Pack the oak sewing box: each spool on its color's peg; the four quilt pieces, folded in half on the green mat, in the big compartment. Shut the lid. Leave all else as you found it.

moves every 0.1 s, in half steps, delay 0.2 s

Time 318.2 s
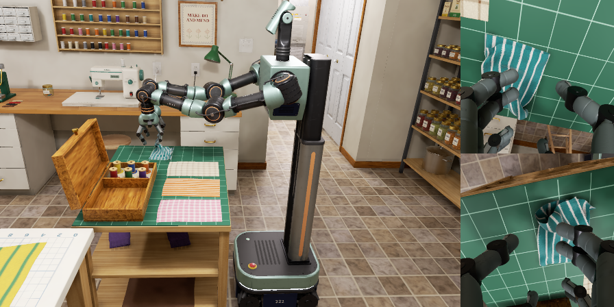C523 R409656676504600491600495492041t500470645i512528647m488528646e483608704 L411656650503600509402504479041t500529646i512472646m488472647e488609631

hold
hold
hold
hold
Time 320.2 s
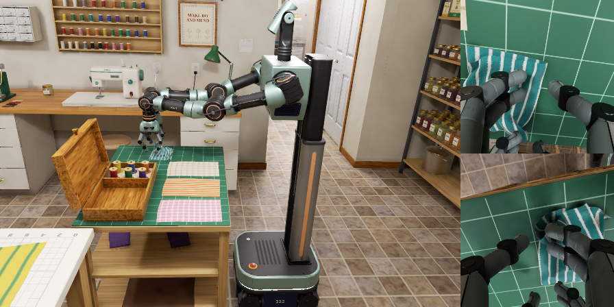C523 R409667675500600498600500492020t500481645i512518646m488518646e485609702 L410667650500600502401500487024t500521645i512480647m488480647e488608632

R506518502 L506518498
R504514500 L506514500
R504508500 L504508500
R506504502 L506504498
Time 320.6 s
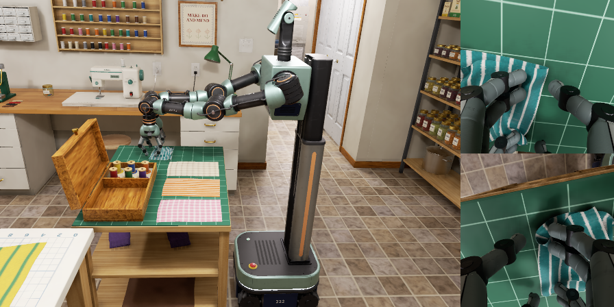C523 R409672675500600498600499492024t500479645i512520646m488520646e485609703 L410672650500600502401500487024t500521646i512480647m488480647e488608632

R506500502 L506500498
hold
hold
hold
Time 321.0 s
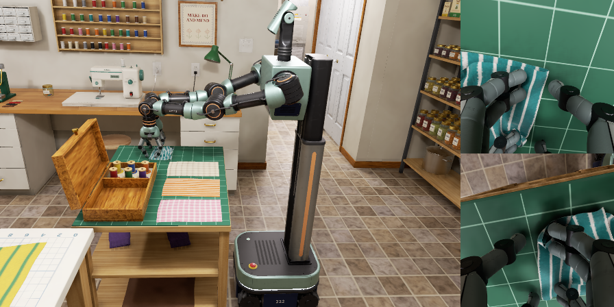C523 R409673675500600498600499492024t500479645i512520646m488520646e484608703 L410673650500600502401500487024t500521646i512480647m488480647e488607632

hold
hold
R506498502
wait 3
R506500502 L506498498
R506502502 L506502498
R506504502 L506504498
R506506502 L506506500
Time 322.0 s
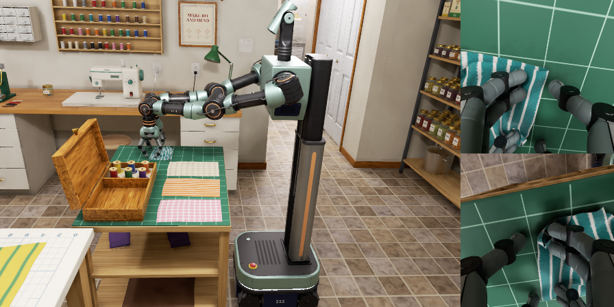C523 R409674675500600498600500492024t500479645i512520646m488520646e484608703 L410673650500600502401500487024t500521646i512480647m488480647e488606632

R504506502 Li500499500
R504508502m500500501 L506506498m500499500
Ri500501501
Lm500499500
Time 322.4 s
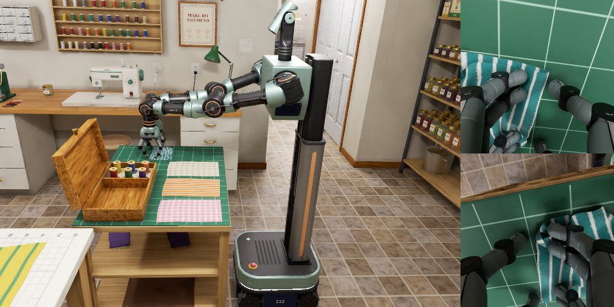C523 R409674675500600498600500492024t500479645i512520646m488520646e484608703 L410674651500600502401500487023t500521646i512481646m488481647e487604631

L504508498m500498500
Li500498501
hold
Li500498501
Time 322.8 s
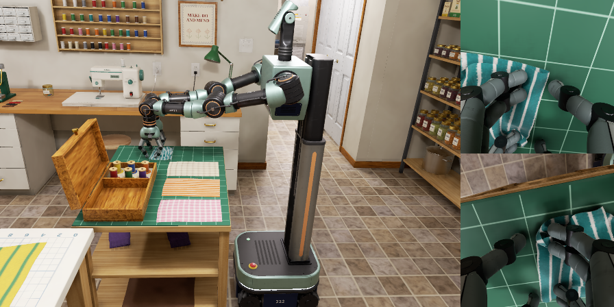C523 R409674675500600498600500492024t500479645i512519646m488520646e484607703 L410674650500600502401500487023t500521645i512481646m488481646e487604631

Rm500501501 Li500497501
Ri500502501
Lm500498501
Rt500505500i500496500m500495500 Lt500495500i500503501m500503501
Lm500504501
Rt500505500 Lt500495500i500504501m500504500
Rt500505500i500496500m500500501 Lt500495500i500504500m500505500
Rt500505500i500496500m500501500 Lt500495500i500505500m500506500
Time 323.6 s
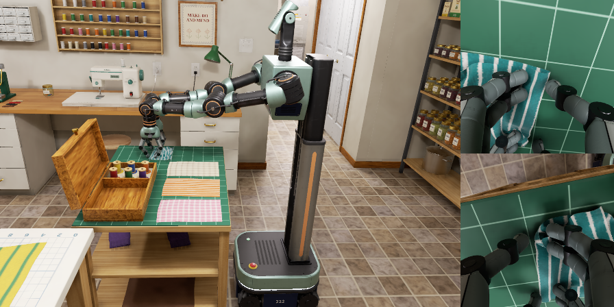C523 R410674675500600498600499492018t500483645i512517646m488518646e484607703 L410674651500600502401500487018t500517645i512482646m488482647e487604631

Rt500505500i500496500 Lt500495500i500500501
Rt500505500i500496500 Lt500495500i500499500m500505500
Rt500505500i500496500 Lt500495500m500506500
Rt500505500i500496500 Lt500495500m500503500
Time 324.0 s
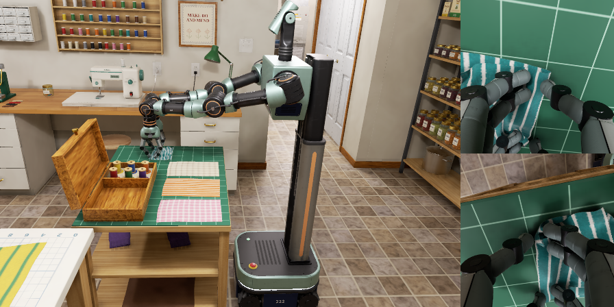C523 R410674675500600498600500492011t500488646i512514646m488519646e484607703 L410674651500600502401500487009t500511645i512484646m488487647e487604631

Rt500506500i500495500m500500501 Lt500495500m500501500
Rt500506500i500495500m500501500 Lt500495500
Rt500506500i500499500 Lt500495500
Rt500503499i500497499m500498500 Lt500496497i500503499m500505498
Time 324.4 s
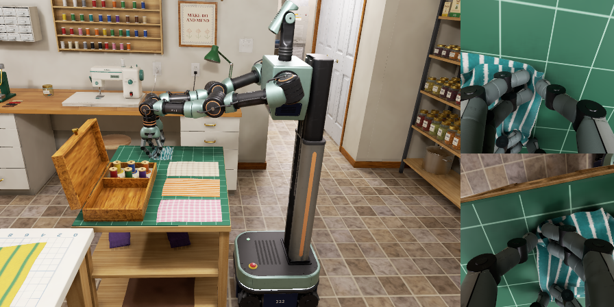C523 R409674675500600498600500492006t500493646i512513647m488519647e484607703 L410674650500600502401500487004t500506646i512483646m488488647e487604631

Rt500507496i500492497m500493498 Lt500491495i500508498m500509497
Rt500511493i500488496m500489497 Lt500488493i500511497m500512496
Rt500512493i500487495m500489496
Rm500492498
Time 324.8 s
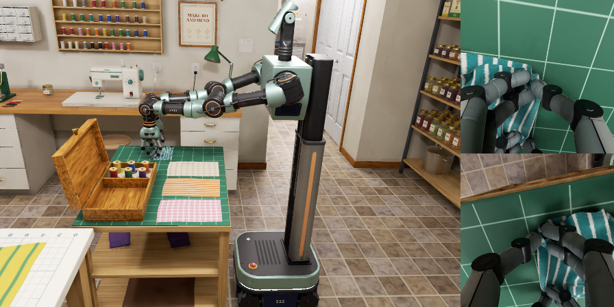C523 R410674675500600498600500492001t500497645i512512647m488517646e484607703 L410674650500600502401500487000t500501643i512485645m488492645e487604631

hold
Ri500490497
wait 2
R502502502 L504502500
R502500502 L504500500
R502492500 L504492500
R504482500 L504482500502500500500
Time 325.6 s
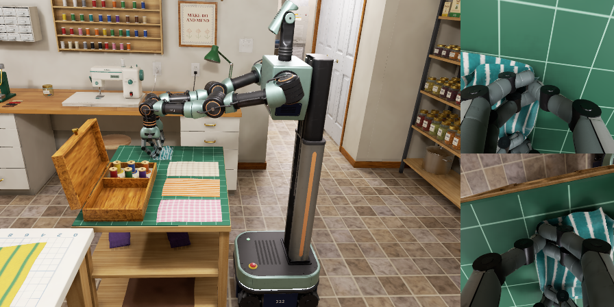C523 R410674675500600498600499492000t500500643i512509646m488513645e484607703 L410674651500600502401500487000t500499642i512489645m488494645e487604631

R506474500498500502500 L506474500m500506498
R508470500 L508470498502500500500
R506470500498500502500 L508470500502498502500i500504499
R504468498496500502500 L506468500504498502500
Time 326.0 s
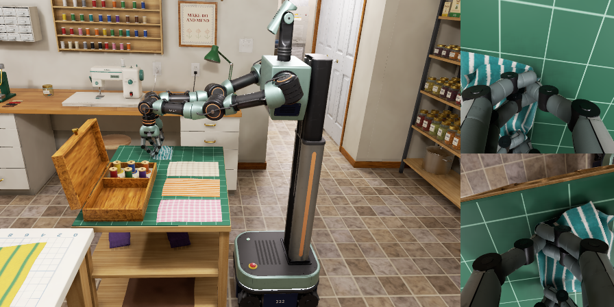C523 R409671675500600497600500492000t500500643i512507646m488513645e485610703 L410671651500600503401501487000t500497642i512491644m488495645e488607632

R504472498 L506472500m500506497
R504480500 L504480500t500494497
Lt500496497
Li500504498
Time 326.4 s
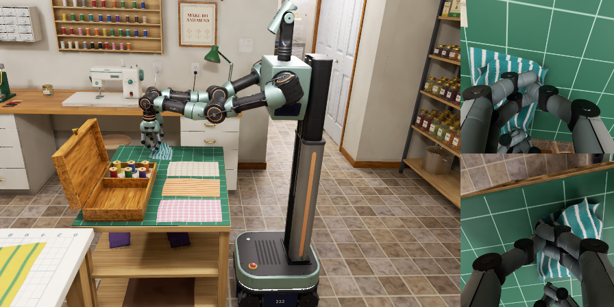C523 R409666675499600495600500492000t500500643i512507646m488513645e486612703 L410666651499600505401500486000t500497642i512491645m488495645e489610632

Lt500497499i500503499m500505498
Lt500503502i500498501m500500501
Lt500506502i500496501m500497501
Lt500515502i500491501m500490501
Lt500519502i500486501m500483501
Lt500525502i500487501m500481501
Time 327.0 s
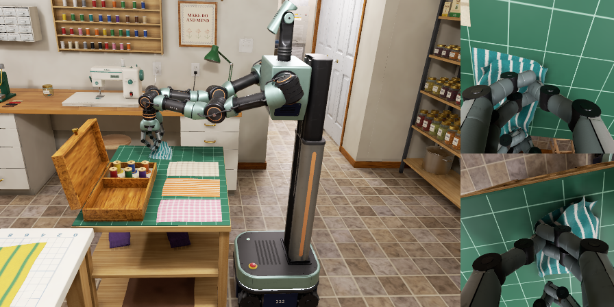C523 R409665675499600495600500492000t500500643i512507646m488513645e486611703 L410665651499600505401500486000t500499643i512490645m488494646e489610632

hold
hold
Lt500503500
hold
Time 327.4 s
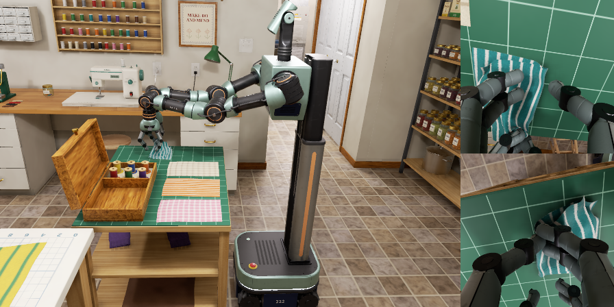C523 R409665675499600495600500492000t500500643i512507646m488513645e486611703 L410665651499600505401500486031t500524645i512476647m488476647e489610632

Lm500501500
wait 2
R504498502498500500500 L506498500
R504498502496500500500 L508498500
R504498502494500500500 L510500503498498500500
R504500502490500501500 L512502505
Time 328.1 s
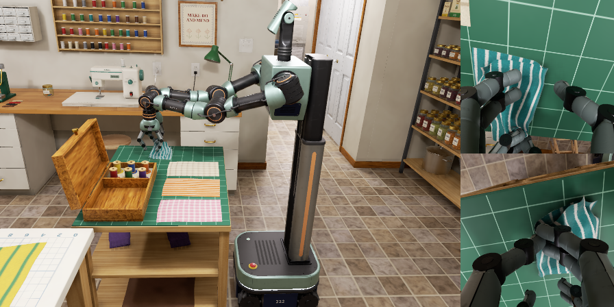C523 R409665675499600495600500492000t500500643i512507646m488513645e486612703 L410665651499600505401500486036t500527645i512475647m488475647e489610632

R504500502488500501500 L512502507498498500500
R504502502488500499500 L514502507
R504500502490500499500 L514502507498498500500
R504500502490500499500 L512504505496498500500
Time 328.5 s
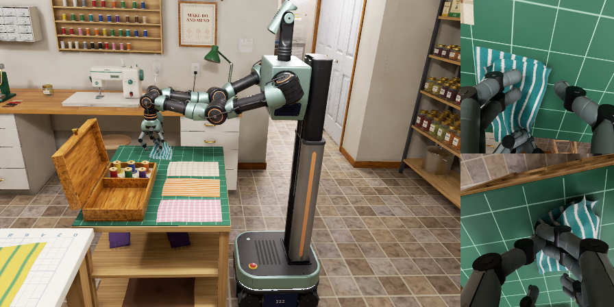C523 R409665675499599488600500492000t500500643i512507646m488513645e487615704 L412665652499600504401500484036t500527645i512475647m488475647e490612633

R504500502490500499500 L510504503
R502500502492500500500 L510506503
L508512502
R504498500 L506518500
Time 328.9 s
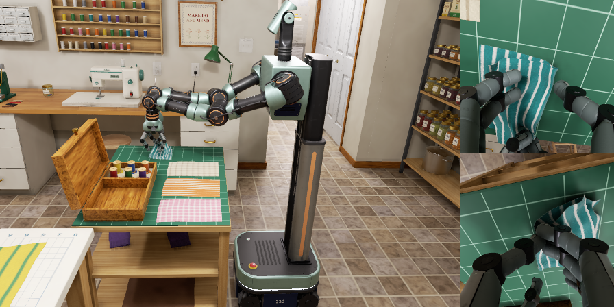C523 R409666675500598481600499492000t500500643i512507646m488513645e487616707 L413667653500600502401500483036t500527645i512475647m488475647e492614635

L506518500
L506516500
L504514500
L504510500
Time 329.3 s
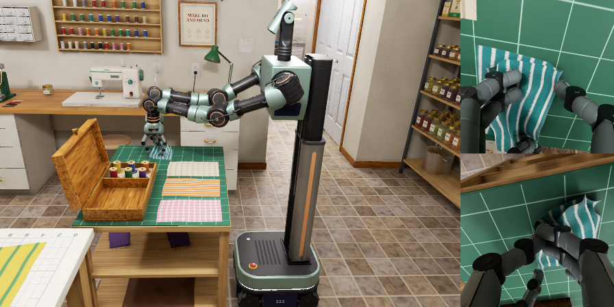C523 R409666675500598479600498492000t500500643i512507646m488513645e487617707 L414670653500600502401500483036t500527645i512475647m488475647e492616635

L504504498
L504502500
hold
hold
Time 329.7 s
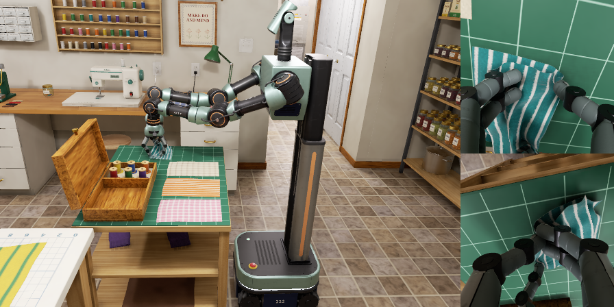C523 R409666675500598479600498492000t500500643i512507646m488513645e487617707 L414673654500600502401500483035t500527645i512475647m488475647e493616635

hold
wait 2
R502498498
L504498498
hold
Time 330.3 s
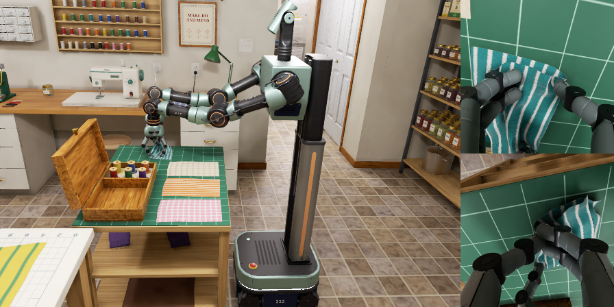C523 R409666675500598479600498492000t500500643i512507646m488513645e487617707 L414673654500600502401500483035t500527645i512475647m488475647e493616635

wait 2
L504498500
L504502500
L504506500
L504506498
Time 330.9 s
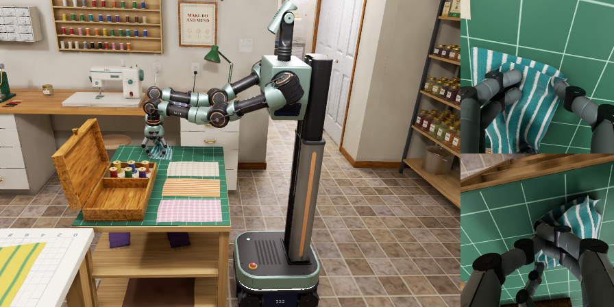C523 R409666675500598479600498492000t500500643i512507646m488513645e487616707 L414673654500600502401500483035t500527645i512475647m488475647e493616635

L504506498
L504508498t500500501
hold
hold
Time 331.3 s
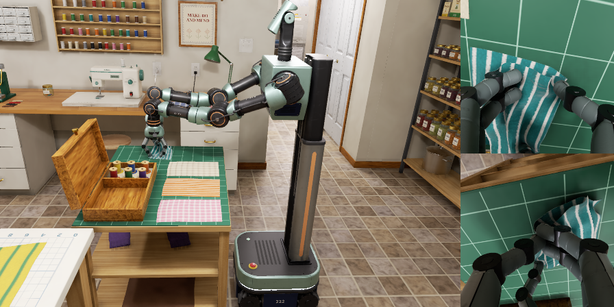C523 R409666675500598479600498492000t500500643i512507646m488513645e487616707 L414674654499600502401500483035t500527645i512475646m488475647e492616635

Lt500499500i500499501m500499500
hold
hold
Li500499501
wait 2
Lt500494499i500504500m500505500
Lt500494500
hold
L504508498500500500500t500495500i500504500m500505500
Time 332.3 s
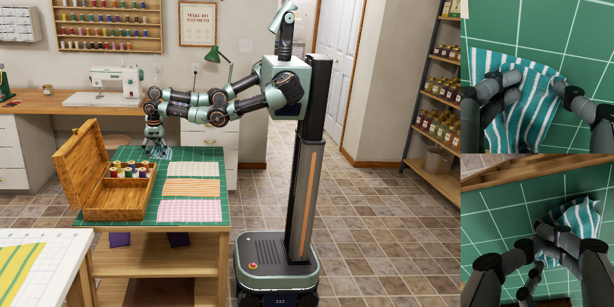C523 R409666675500598479600498492000t500500643i512507646m488513645e486616707 L414674654500600502401500483034t500526646i512475646m488475646e492615635

Lt500494500i500504500m500505500
Li500504500
L506508500t500500499i500504500m500505500
Li500504500m500505500
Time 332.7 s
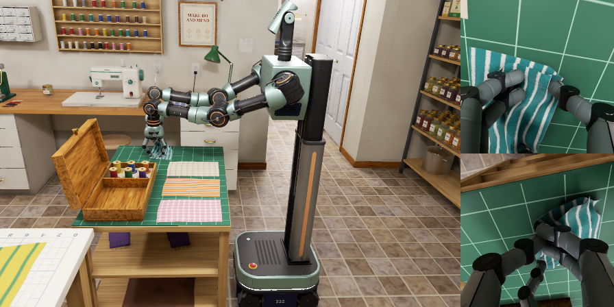C523 R409666675500598479600498492000t500500643i512507646m488513645e486616707 L414674654499600502401500483025t500521646i512478646m488480646e492615635

Li500504500m500505500
Lm500505500
R500500500 Lt500501500i500504500m500505500
Lm500505500
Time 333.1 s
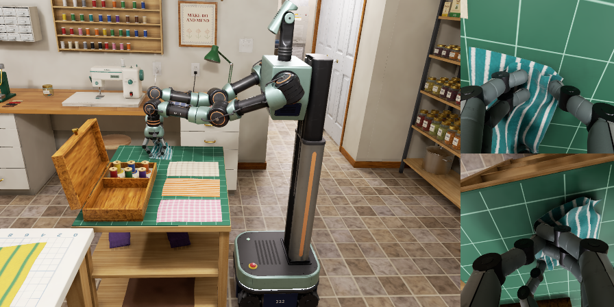C523 R409666675500598479600499492000t500500643i512507646m488513645e486616707 L414674654499600502401500483021t500521645i512482646m488485646e492615635

Lm500505500
Li500503500
Li500503501m500504501
Li500503501m500504501
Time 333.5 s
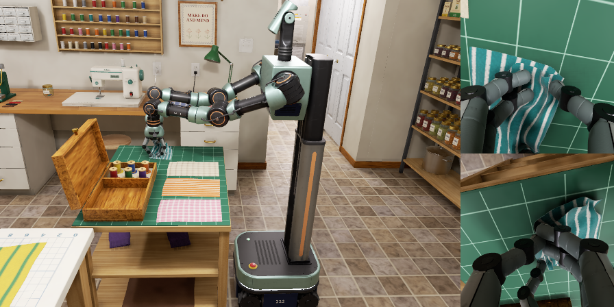C523 R409666675500598479600498492000t500500643i512507646m488513645e486616707 L414674654500600502401500483017t500522645i512485646m488490646e492615635

Li500504500m500505500
Li500505500m500506499
Li500505500m500506499
Lm500505500
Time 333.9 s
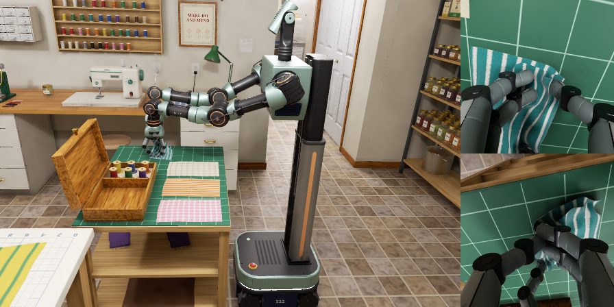C523 R409666675500598479600498492000t500500643i512507646m488513645e486616707 L414674654500600502401500483014t500522645i512488646m488494647e492615635

Lt500498500i500501500m500501500
Lt500493498i500504498m500504498
Lt500488496i500508497m500507496
Lt500488496i500508497m500508496
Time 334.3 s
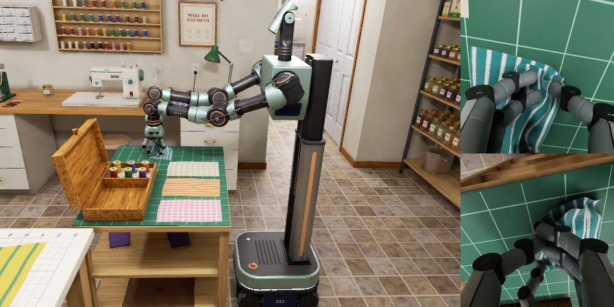C523 R409666675500598479600498492000t500500643i512507646m488513645e486616707 L414674654500600502401500483009t500521645i512491646m488498646e492615635

R504498500
L508502498i500504498m500506497
Lt500494498i500503499m500507497
hold
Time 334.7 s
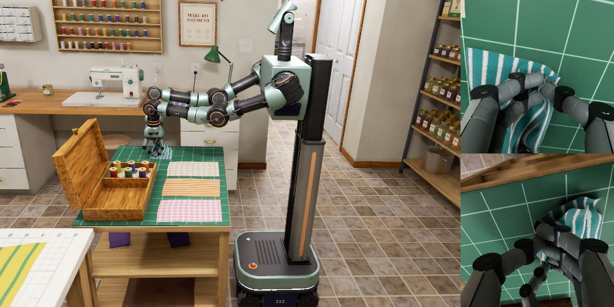C523 R409666675500598479600498492000t500500643i512507646m488513645e486616707 L414675654499600502401500483000t500513643i512499643m488501644e492615635

hold
Lt500495498i500499500m500504498
Lt500503501i500489503m500491501
Lt500511503i500478504m500480502
Lt500514503i500477503m500474502
Lt500515503i500478502m500474502
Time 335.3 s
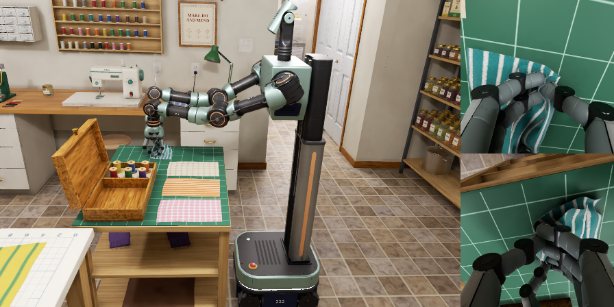C523 R409666675500598479600498492000t500500643i512507646m488513645e486616707 L414674654499600502401500483000t500513643i512498644m488501644e492616635

Lt500512502i500481502m500479501
Lt500510501i500485501m500484500
Li500489501m500489500
Lt500502500i500494500m500495500
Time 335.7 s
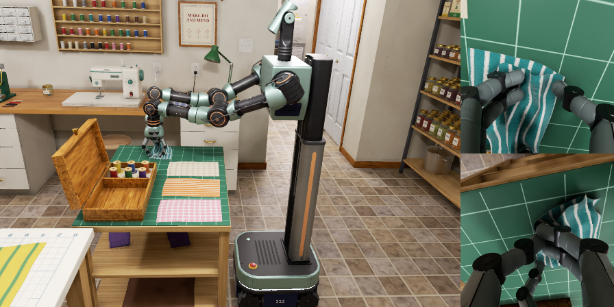C523 R409666675500598479600498492000t500500643i512507646m488513645e486616707 L414674654499600502401500483033t500526645i512476646m488475646e492615635

Lt500494499i500504500m500506500
Lt500488497i500509499m500512499
Lt500485496i500512498m500514498
hold
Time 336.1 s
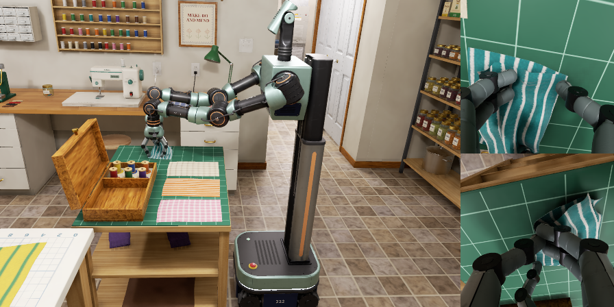C523 R409666675500598479600498492000t500500643i512507646m488513645e486616707 L414674654499600502401500483043t500529645i512470646m488467646e492615635

Lt500495499i500507499m500506499
Lt500500501i500503501m500502501
Lt500502502i500500501m500500501
Lt500503503i500499502m500499502
